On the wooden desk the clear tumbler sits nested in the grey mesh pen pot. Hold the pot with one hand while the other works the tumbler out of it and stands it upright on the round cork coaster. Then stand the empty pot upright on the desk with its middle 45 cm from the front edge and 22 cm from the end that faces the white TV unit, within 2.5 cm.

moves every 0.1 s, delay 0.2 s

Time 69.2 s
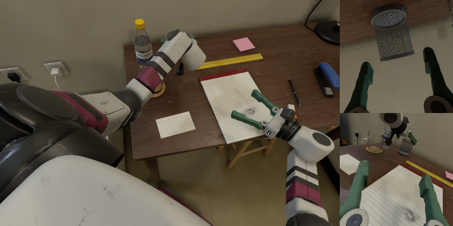C560 R558627332431512571572500570100e568609242 L507625403484545588402501481100e470605315

L502488489
hold
hold
hold
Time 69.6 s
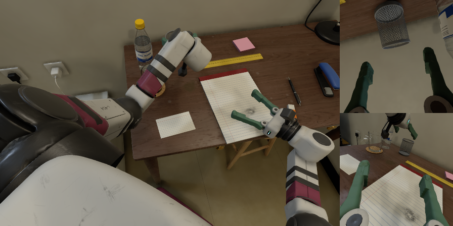C560 R558627332431512571572500570100e568609242 L508618396483545588402501481100e470607311

hold
hold
hold
hold
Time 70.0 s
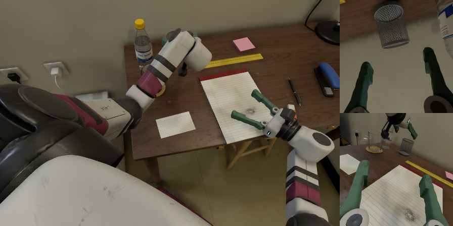C560 R558628332431512571572500570100e568609242 L508618396483545588402501481100e470607311

hold
hold
hold
hold
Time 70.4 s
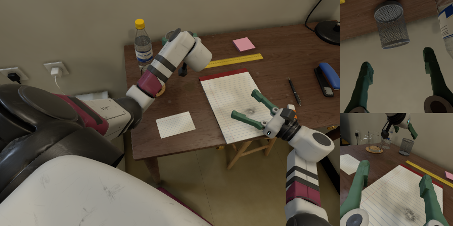C560 R558628332431512571572500570100e568609242 L508618396483545588402501481100e470607311

done
